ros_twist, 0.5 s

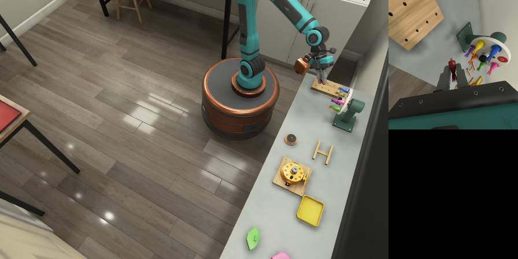R 481 -256 933, 49 -44 -76, 73 -27 63, 15. Base. Camera 330 -1342 1952, -26 46 -85, 89 45 -3

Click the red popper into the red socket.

twist: {linear: {x: 0.087, y: -0.118, z: 0.070}, angular: {x: 0.91, y: -0.84, z: -0.89}}
gripper: {position: 0.000}
cmd_vel: {linear: {x: 0.000, y: 0.000}, angular: {z: 0.000}}
